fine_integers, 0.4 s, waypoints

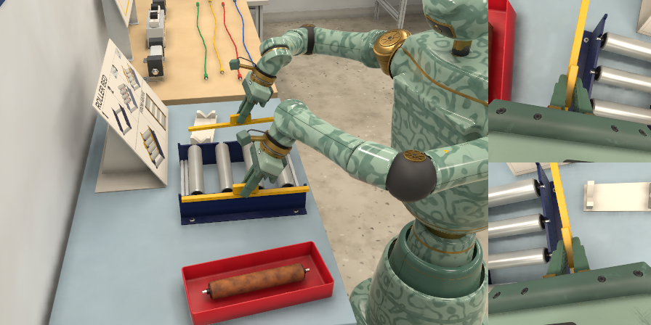R 504 -342 118, 47 -8 -88, -18 -98 -1, 12. L 607 -32 117, 49 -13 -86, -25 -97 0, 12. Camera 936 873 879, -28 -77 -58, -94 35 -2
50407,-34172,11839,29982,-2726,7526,1162,60725,-3225,11681,29441,-3659,7981,1183

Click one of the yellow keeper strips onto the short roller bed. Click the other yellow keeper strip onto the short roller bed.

53852,-30130,10839,29641,-3672,7448,15,59594,-7932,10681,29345,-3537,8103,16
